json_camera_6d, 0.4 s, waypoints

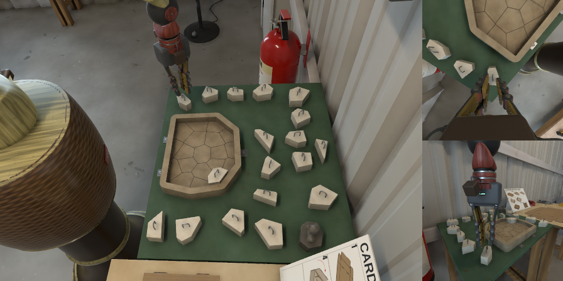R -97 -169 1019, 9 60 79, -81 51 -29, 18. Base. Camera 780, -9 -60 -80
{"arm": {"position": [-0.097, -0.169, 1.019], "rotation": [0.581, 0.615, -0.534, -0.809, 0.510, -0.293], "gripper": 0.018}, "base": [0.000, 0.000, 0.000]}

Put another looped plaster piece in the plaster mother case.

{"arm": {"position": [-0.095, -0.160, 1.029], "rotation": [0.590, 0.615, -0.524, -0.802, 0.519, -0.295], "gripper": 0.018}, "base": [0.000, 0.000, 0.000]}
